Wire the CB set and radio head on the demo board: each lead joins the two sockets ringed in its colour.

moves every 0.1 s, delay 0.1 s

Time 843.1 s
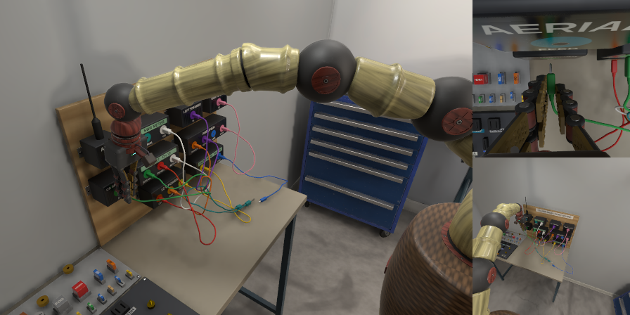C531 R428627418481597512554500584010e543537392

R502499500
hold
hold
hold
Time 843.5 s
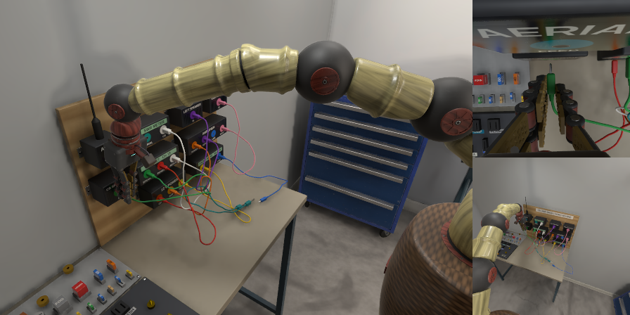C531 R428627418481597512554500584010e543537392

hold
R501497501
R500496502499500500500
R498496504
R496497505
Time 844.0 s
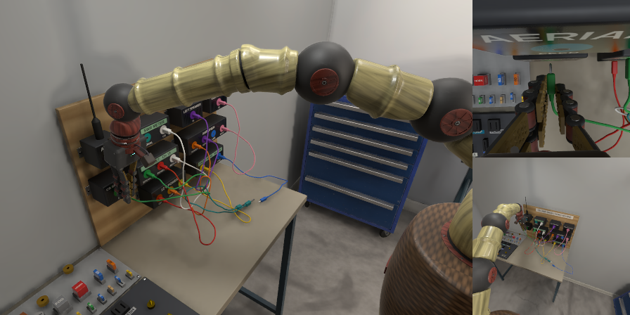C531 R427627418482598512554500584010e542538392

R494498505
R493497506501500502500
R492497507502500503500
R491496508
